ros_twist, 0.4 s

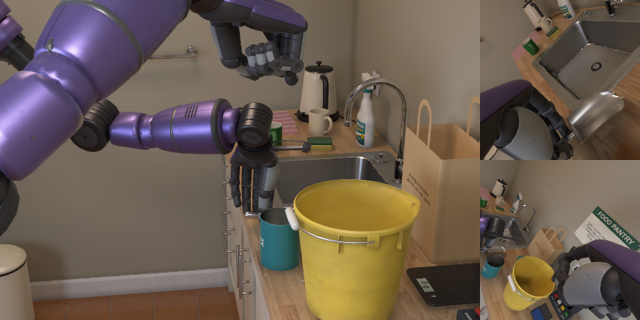R 718 -332 585, 11 9 -99, 81 57 14, 0, tips 57 136 165, 51 193 212, 9 70 112, -17 66 103, -38 66 95. L 818 267 66, -4 -7 -100, -18 -98 7, 11, tips 27 -62 217, 37 -100 219, 7 -100 219, -22 -97 213, -49 -99 191. Camera 551 -1501 945, 11 92 -37, 99 -12 -1

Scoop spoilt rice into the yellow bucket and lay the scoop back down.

right_twist: {linear: {x: 0.000, y: 0.000, z: 0.000}, angular: {x: 0.00, y: 0.00, z: 0.00}}
right_gripper: {position: 0.000}
right_thumb: {thumb_x: 0.000, thumb_y: 0.000, thumb_z: 0.000}
right_index: {index_x: 0.000, index_y: 0.000, index_z: 0.000}
right_middle: {middle_x: 0.000, middle_y: 0.000, middle_z: 0.000}
right_ring: {ring_x: 0.000, ring_y: 0.000, ring_z: 0.000}
right_little: {little_x: 0.000, little_y: 0.000, little_z: 0.000}
left_twist: {linear: {x: -0.024, y: -0.015, z: -0.067}, angular: {x: -0.08, y: 0.01, z: 0.03}}
left_gripper: {position: 0.000}
left_thumb: {thumb_x: 0.000, thumb_y: 0.000, thumb_z: 0.000}
left_index: {index_x: 0.000, index_y: 0.000, index_z: 0.000}
left_middle: {middle_x: 0.000, middle_y: 0.000, middle_z: 0.000}
left_ring: {ring_x: 0.000, ring_y: 0.000, ring_z: 0.000}
left_little: {little_x: 0.000, little_y: 0.000, little_z: 0.000}
